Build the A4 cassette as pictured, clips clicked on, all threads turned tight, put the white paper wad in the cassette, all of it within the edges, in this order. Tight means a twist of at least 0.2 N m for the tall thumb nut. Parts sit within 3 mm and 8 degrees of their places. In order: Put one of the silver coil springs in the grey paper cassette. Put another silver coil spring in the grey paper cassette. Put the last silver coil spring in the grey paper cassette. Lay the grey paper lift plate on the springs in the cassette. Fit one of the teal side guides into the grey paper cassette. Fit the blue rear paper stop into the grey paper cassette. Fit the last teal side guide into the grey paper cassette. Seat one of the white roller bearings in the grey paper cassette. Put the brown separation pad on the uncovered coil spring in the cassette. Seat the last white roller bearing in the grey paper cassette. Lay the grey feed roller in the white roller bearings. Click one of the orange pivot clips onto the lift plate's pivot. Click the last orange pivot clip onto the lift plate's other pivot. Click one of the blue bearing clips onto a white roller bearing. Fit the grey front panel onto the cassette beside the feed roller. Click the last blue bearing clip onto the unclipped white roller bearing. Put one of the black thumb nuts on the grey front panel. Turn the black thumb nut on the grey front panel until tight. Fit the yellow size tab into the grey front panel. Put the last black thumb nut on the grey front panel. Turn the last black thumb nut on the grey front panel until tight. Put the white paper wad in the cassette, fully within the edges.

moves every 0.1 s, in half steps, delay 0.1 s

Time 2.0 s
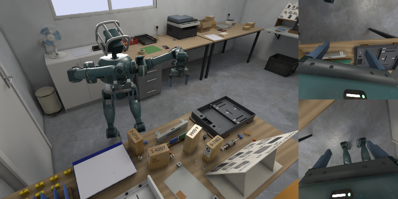C538 R452670476500600500403500475110e378627480 L546665503500600500597500524110e552631575

hold
R500494500 L500496500
R500482500e500482500 L500482500e500482500
R500466500e500464500 L500464500e500464500
R500452500e500452500 L500450500e500452500
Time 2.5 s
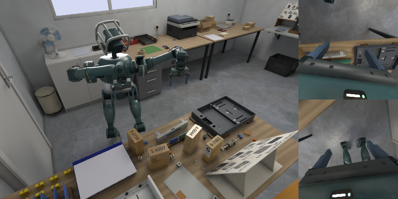C538 R452667476500600500403500475110e378626480 L546662503500600500597500524110e552630575

R500444500e501450502 L500446500e499450498
R500446500e501452502 L500448500e499452498
R500454500e500456500 L500452500e500456500
R500458500e500458500 L500458500e500456500
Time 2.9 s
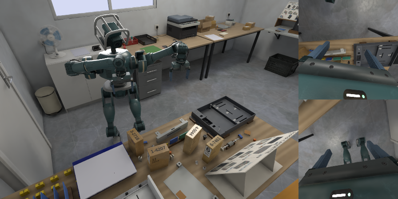C538 R452656476500600500403500475110e378616480 L546651503500600500597500524110e552620575

R500466500e499460498 L500466500e501460502
R500482500e498472497 L500480500e502472503
L500494500
R500500500
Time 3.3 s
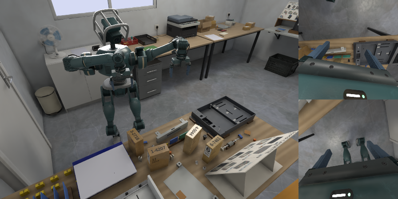C538 R452651476500600500403500475110e378608480 L546645503500600500597500524110e552612575

hold
hold
hold
B503499501
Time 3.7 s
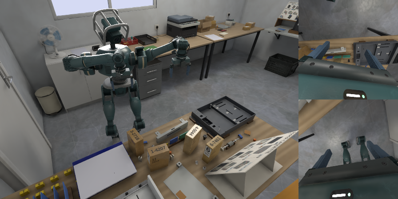C538 R452651476500600500403500475110e378608480 L546645503500600500597500524110e552612575

B510497504
B519495507
B528493511
B537491514
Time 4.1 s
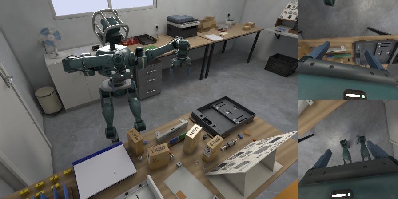C538 R453651471500600500403500474110e378608475 L547645500500600500597500525110e552612573

B545488517
B552486520
B558485522
B562485524
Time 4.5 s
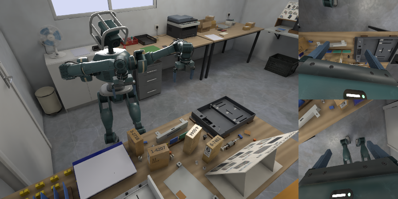C538 R459651453500600500405500469110e383608455 L551645486500600500595500531110e552612561

B566484526
B569483527
B570482527
B570483527
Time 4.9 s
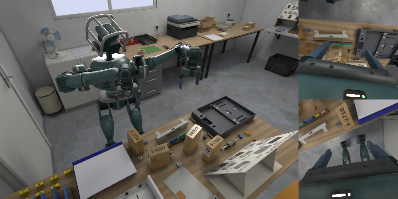C538 R468651427500600500408500462110e393608424 L558645467500600500593500538110e553612542

B569483527
B566484525
B563484524
B558485522
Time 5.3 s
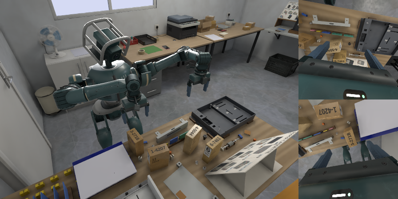C538 R480651402500600500411500455110e405608393 L566645449500600500590500545110e556612523

B552487520
B545489518
B537490515
B529492511
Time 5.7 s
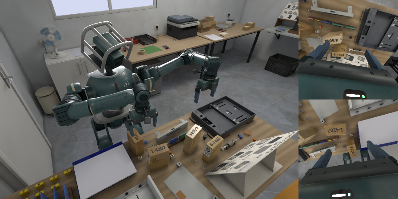C538 R491651382500600500414500450110e418608365 L574645434499600500587500550110e560612505

B520494508
B511497504
hold
hold
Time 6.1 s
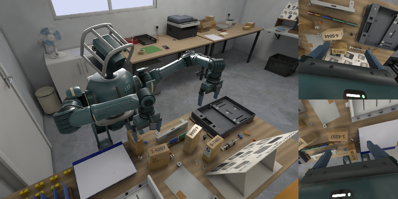C538 R494651377500600500414500448110e421608359 L576645431500600500586500551110e560612502

hold
hold
hold
R479506496500506500500 L482512496500500500495
R454512491500512500500 L458528491500500500483e508520502
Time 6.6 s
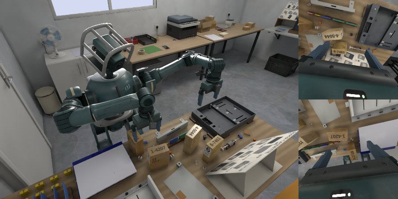C538 R494651377500600500414500448110e421608359 L576645431500600500586500551110e561612502

R422522484500522500500 L428550483e513534499
R397530480500530500500 L408566478500500500483e512528493
R382534477500534500500 L392574475
R375534478501536502500 L385576475500500500483
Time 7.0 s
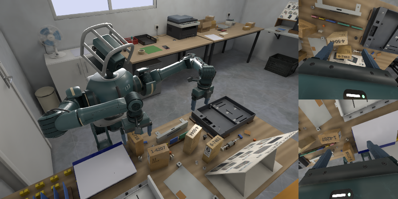C538 R479655374501600500408501461110e407609354 L563655428500600500586500551084e563617501

R375534478501536502500 L382578474
R377534477501534502500e371528503 L384580473498500501483e499478450
R376536475501534502500e367532517 L384580473e497470433
R373536475501536502500e367540529 L384580473498500501483e494468412
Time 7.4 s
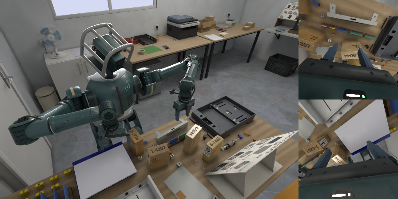C538 R454662369501600500401501486110e380615352 L539671423500600500586500551058e563615494

R376534475501536502500e370548538 L384578473e488470392
R377534477501536502500e375554551 L385580475498500501485e478476375
R377534477501534502500 L387580474e468486364
R384532478498532501500 L395576476498500501495e459498365
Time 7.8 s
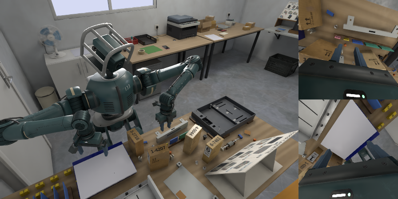C538 R428670364501600500401501512110e353624359 L515687418501600500586499552033e561608472

R411524484499526503500 L429566484e468510401
R439516489501518502500 L466552492
R471508493 L491532496
L496516497
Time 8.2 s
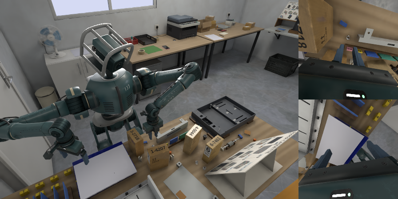C538 R408675360501600500405500530110e335635372 L500701415501600500586499552028e555610451

R499500498
R499500498498502501500
hold
R500500500500500500500
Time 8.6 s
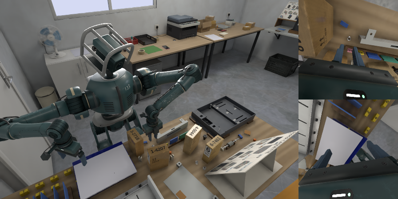C538 R407675360500600500405500531110e334636373 L499703415500600500586500552028e554611449

hold
hold
L500516504
L499534507501500502500
L499544507
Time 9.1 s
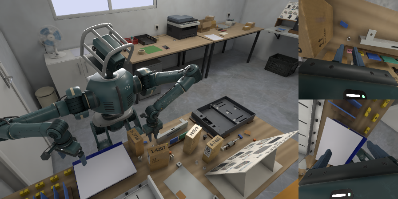C538 R407675360500600500405500531110e334636373 L499705415500600500586500552028e555611449

L499544503
L501542502e505534484
L500542500e509544488
L500540500e509546491
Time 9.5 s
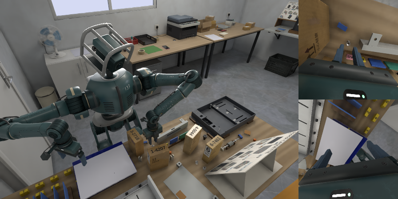C538 R407675360500600500405500531110e334636373 L499714416499600501586500552028e555617446

L500540500e510548494
R500498500 L500538500e509552495
L500534500
L500522500
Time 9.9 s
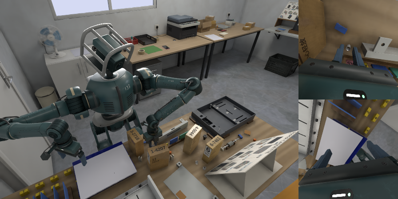C538 R407675360500600500405500531110e334636373 L499723416499600501586500552028e557628444

hold
L500500500
L500498500500500500497
hold
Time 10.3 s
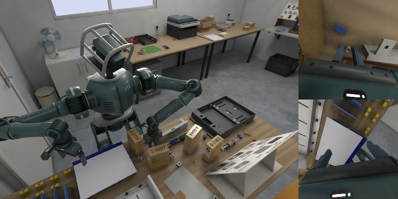C538 R407675360500600500405500531110e334636373 L499724416499600500586501552027e558630443

L500500500500500500497
hold
L500500500500500500497
hold
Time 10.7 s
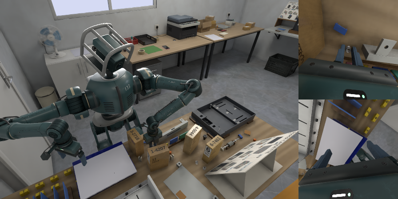C538 R407675360500600500405500531110e334636373 L499724416499600500586501552019e558630443

L500500500500500500497
hold
L500500500500500500497
hold
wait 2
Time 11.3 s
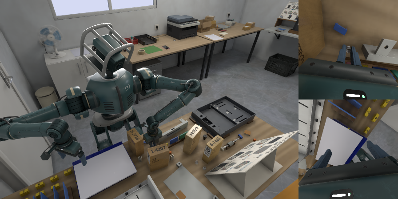C538 R407675360500600500405500531110e334636373 L499724416499600500586500552015e558630443

L500478500
L500452500
L506418503
L518402513
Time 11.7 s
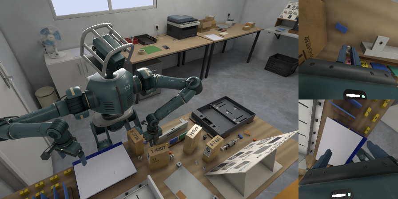C538 R407675360500600500405500531110e334636373 L499718416499600500586500552015e558627445

L554424536e533460603
L593460560e544490648
L613488574e538520671
L615498575502500499500
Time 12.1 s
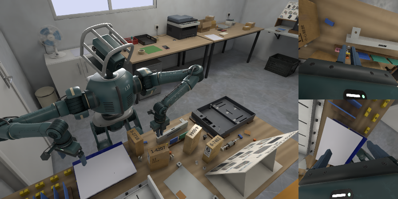C538 R407675360500600500405500531110e334636373 L513704424499600500586501552015e564620466

L614502576
L611502575e484590676
L611502575e464598657
L615504578e449586634
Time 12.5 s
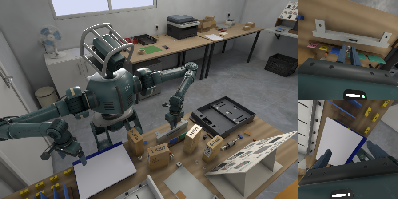C538 R407675360500600500405500531110e334636373 L535704439499600499586502551015e565633504

L616502580503500498500e442564613
L617502581e441548588
L618502580e449534565
L617502579e457530547
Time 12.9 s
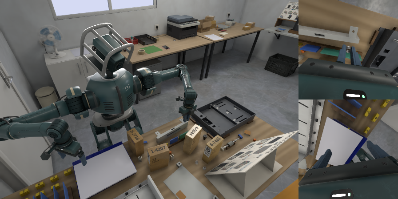C538 R407675360500600500405500531110e334635373 L559704455499600499586501551015e554648528

L617502579e469520531
L615502578502498499500e480512518
L615502578e490504510
L614504576502500499500
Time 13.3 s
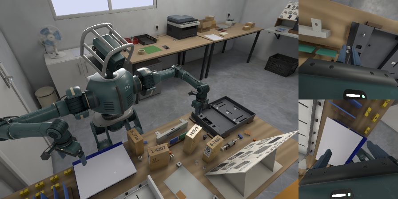C538 R407675360500600500405500531110e334636373 L583704470499600499586501552015e547652536

L595530564
L573558549e509498491
L542564527
L518552511
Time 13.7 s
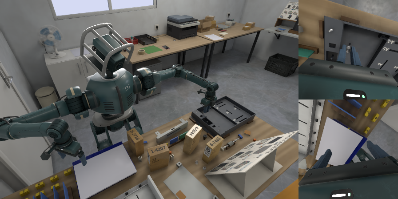C538 R407675360500600500405500531110e334635373 L600712482499600500586501552015e547652535

L504534503
L501518502
hold
hold
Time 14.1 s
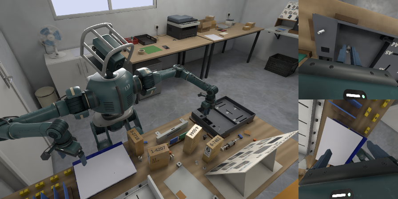C538 R407675360500600500405500531110e334635373 L601718483500600500586500551015e548651534

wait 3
L502502499
L502504495
L502506492
L502508492497502499500
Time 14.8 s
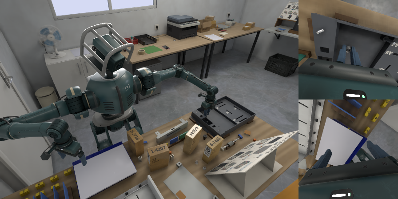C538 R407675360500600500405500531110e334635373 L602718482500600500586500552015e548651534

L503510494
L503510496
L501510497
L500510500
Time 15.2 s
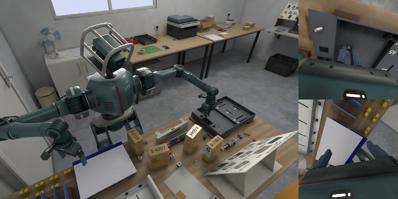C538 R407675360500600500405500531110e334635373 L602720481500600499586500551015e549650533

L500510500
L500510500
L500510500
L500510500
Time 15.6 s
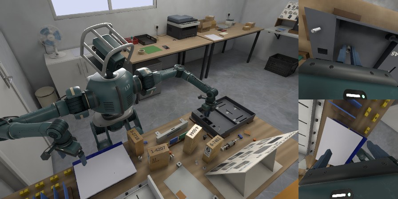C538 R407675360500600500405500531110e334635373 L602722481500600499586500551015e550650533

hold
L500500500
hold
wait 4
L500500500500500500507
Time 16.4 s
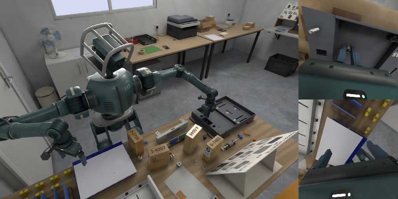C538 R407675360500600500405500531110e334635373 L602723481500600499586500551015e550650533

hold
hold
L500488500
L500470500
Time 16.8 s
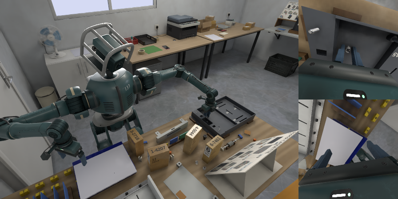C538 R407675360500600500405500531110e334635373 L602723481500600499586500551022e550650533

L500442500
L500410500
L498384501
L498370501e504500495
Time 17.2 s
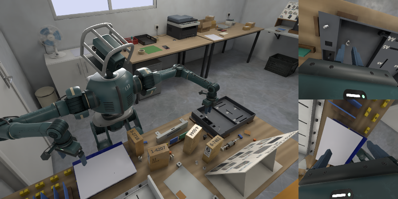C538 R407675360500600500405500531110e334635373 L602708481501600499586500551022e549650534

L492370486501504502500e517496481
L485376460503512501500
L474404432503520498500
L462440407505528497503
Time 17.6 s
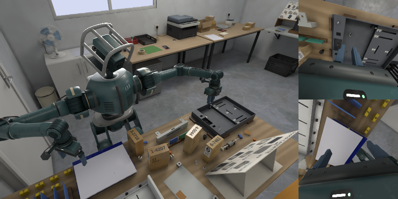C538 R407675360500600500405500531110e334635373 L600682476501600500589499546022e551649532

L453474391506534499500
L452492385506536499500
L453498384504536500500
L454500386504536500500
